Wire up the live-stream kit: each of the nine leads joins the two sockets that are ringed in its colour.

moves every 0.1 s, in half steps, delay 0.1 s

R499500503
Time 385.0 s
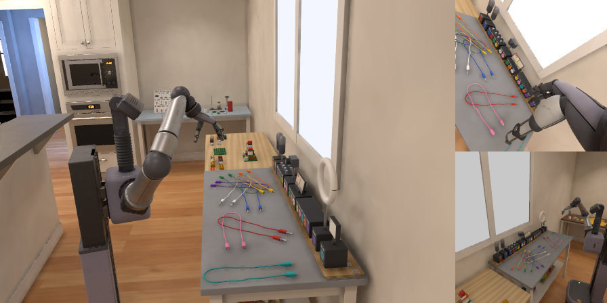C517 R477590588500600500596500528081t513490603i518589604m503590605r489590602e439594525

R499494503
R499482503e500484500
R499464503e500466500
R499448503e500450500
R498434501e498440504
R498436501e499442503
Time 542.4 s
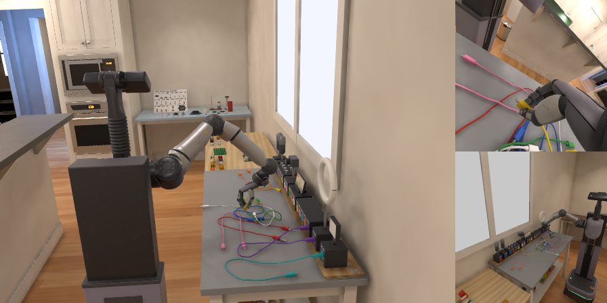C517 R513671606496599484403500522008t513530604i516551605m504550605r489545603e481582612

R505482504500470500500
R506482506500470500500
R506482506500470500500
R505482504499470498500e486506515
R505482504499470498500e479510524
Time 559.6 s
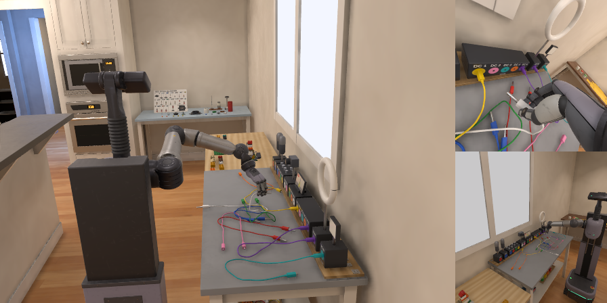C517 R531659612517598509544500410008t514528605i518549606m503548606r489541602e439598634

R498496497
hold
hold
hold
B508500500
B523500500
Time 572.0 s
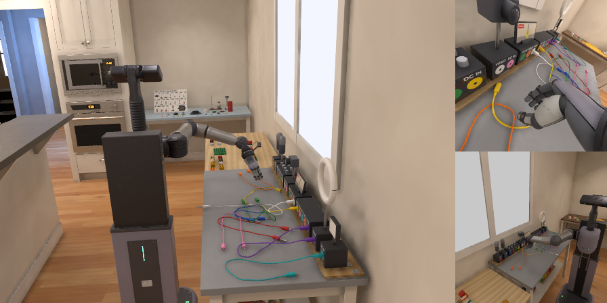C517 R536674709536592516514512402021t513522604i518556605m503556605r489556602e444612733

B556500500
B550500501
B542500501
B533500500
B523500500
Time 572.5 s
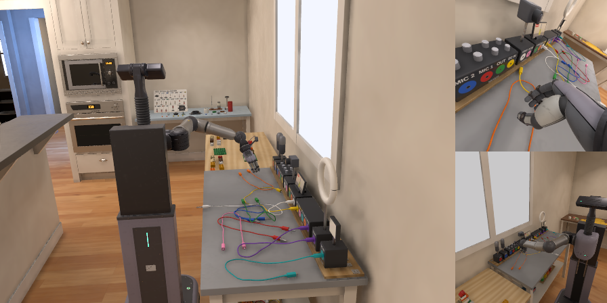C517 R535674735536592516514512402021t513522604i518556605m503556605r489556602e442612759

B513500500
hold
hold
hold
hold
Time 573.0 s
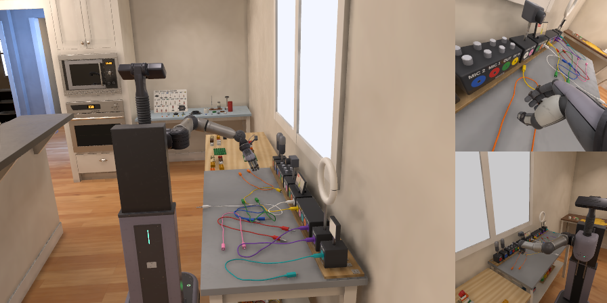C517 R535674737536592517514512402021t513522604i518556605m503556605r489556602e442612762

hold
R498498497498512501500
R498498489498526504500
R500500484497546507500
R500500481496562509500
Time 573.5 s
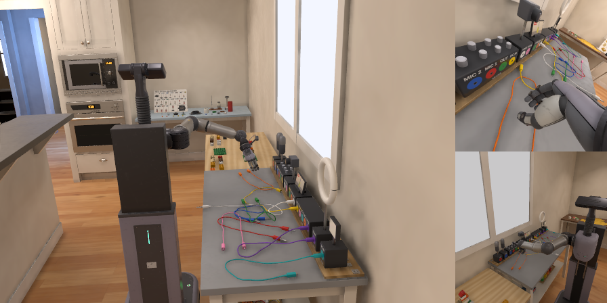C517 R535674736536593511502511401021t513522604i518556605m503556605r489556602e444614762

R502500480497572511500
R503500477497576511500
R502498476498576513500
R502498476500576512500
R502500476503576512500
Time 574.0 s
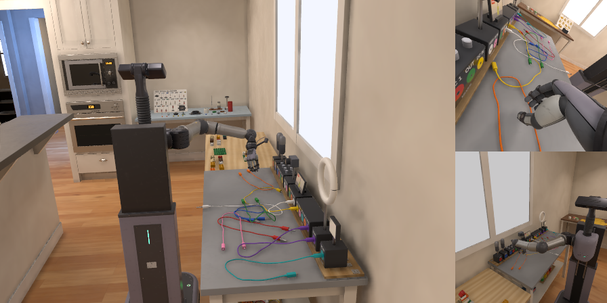C517 R535675731529595492450508414021t513522604i518556605m503556605r489556602e460617757

R502500476503576512500
R503500475505576513500
R503500475507578512500
R502500473508578509500
R502500473508576509500
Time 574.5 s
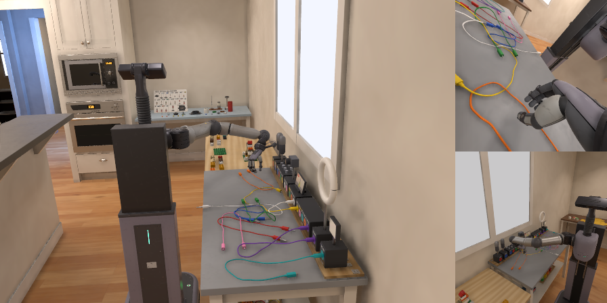C517 R536675726513598484411504454021t513522604i518556605m503556605r489556602e477617747

R502498473510576508500
R502498473510576508500
R502500473511578507500
R501500471512578504500e555442425
R500500472514578503500e547440430
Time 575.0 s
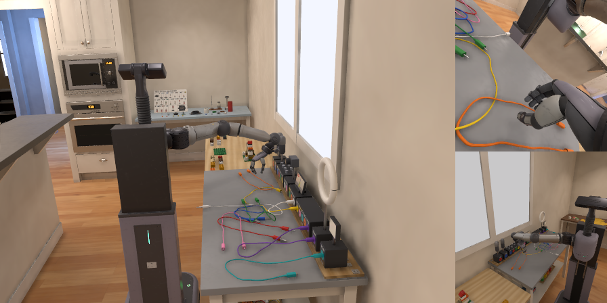C517 R536676720499599487400500508021t513522604i518556605m503556605r489556602e490613735

R498502473514576503500e535448437
R500502472513576502500e526478454
R500502472512576500500e519484465
R500500472511578498500e511482475
R498500473511578496500
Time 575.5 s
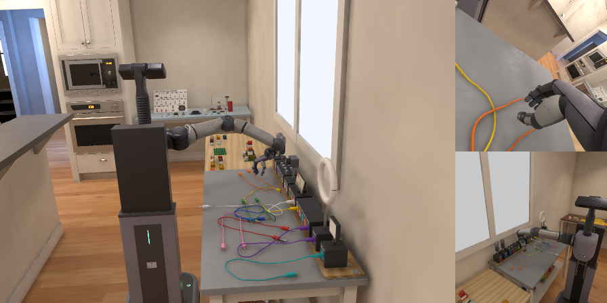C517 R536676715494600499420496560021t513522604i518556605m503556605r489556602e495605725

R498500473511578496500
R498500473510578494500
R498500473510578494500
R498500473509578492500
R498500473508578490500
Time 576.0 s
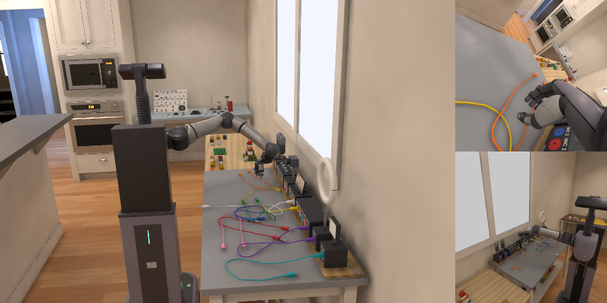C517 R537677710500600508465492593021t513522604i518556605m503556605r489556602e495601723

R498502473507578489500
R496502474507578489500
R497502476504578488500
R497500476503578489500
R497500476502578487500e480468514
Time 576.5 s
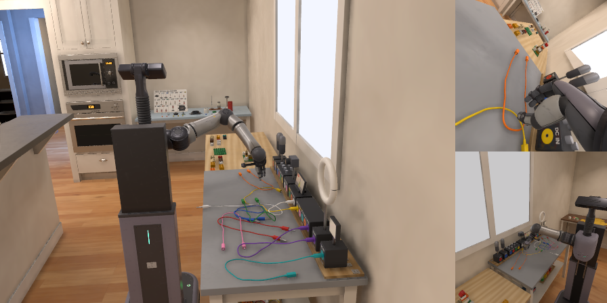C517 R537677704514599509520488597021t513522604i518556605m503556605r489556602e492596726

R500500477500578488500
R505502478500574488500
R529504482499562491500
R552506490499544494500
R563504497498526497500
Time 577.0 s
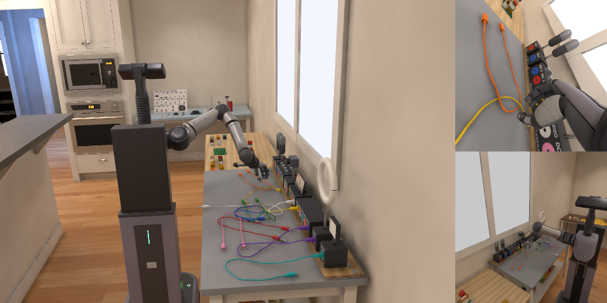C517 R541678700524597500563485577021t513522604i518556605m503556605r489556602e489592728

R557504501
R539502502499504498500
R523500500
R512498500
hold
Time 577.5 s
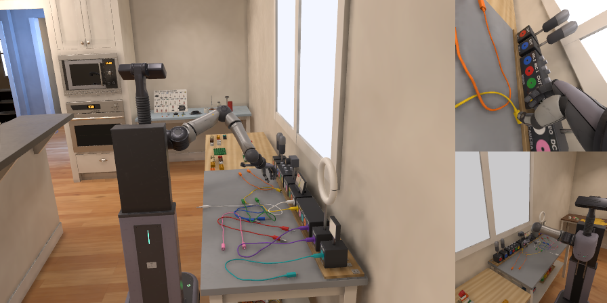C517 R550679700524597498566485573021t513522604i518556605m503556605r489556602e491593727

R503498501
hold
hold
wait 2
Rt500497501i500505501m500497498r500499500
Rt499487502i498516502m501487488r501490494
